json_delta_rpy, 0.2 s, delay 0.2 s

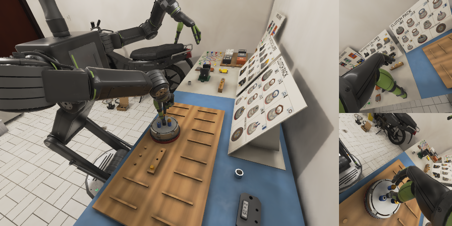R 442 -66 105, 2 -1 -100, -16 99 -1, 23, tips 15 28 124, 23 65 125, 6 66 125, -10 40 66, -21 39 60. L 494 292 318, 0 0 -100, -100 0 0, 96, tips 15 12 123, 21 -106 124, 4 -106 125, -13 -107 122, -28 -104 102. Base. Camera 624 -566 505, -23 77 -60, 97 24 -7

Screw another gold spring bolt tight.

{"right": {"position": {"x": -0.7, "y": 0.8, "z": 0.0}, "rotation": {"roll": -0.2, "pitch": 0.4, "yaw": 25.2}}, "left": {"position": {"x": 0.1, "y": 0.5, "z": -0.1}}}
